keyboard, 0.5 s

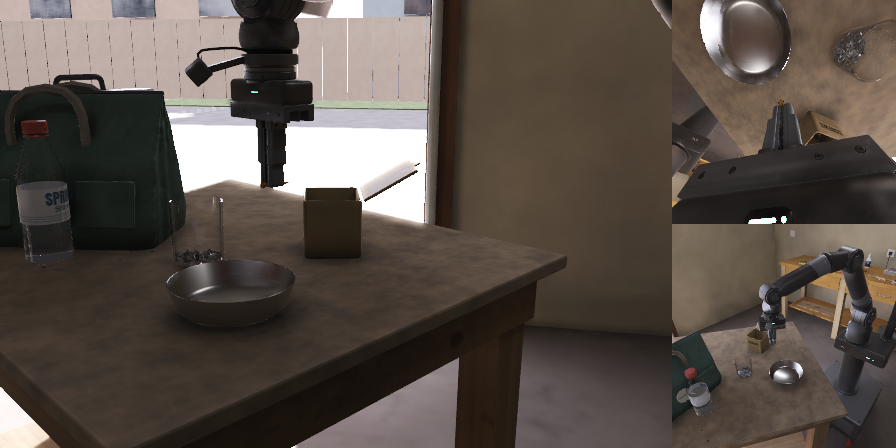R -81 157 826, 0 100 0, -68 0 74, 3. Camera 298, 0 26 97, 100 0 0

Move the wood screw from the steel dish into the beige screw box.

> d51 r7 w102 e30 x3
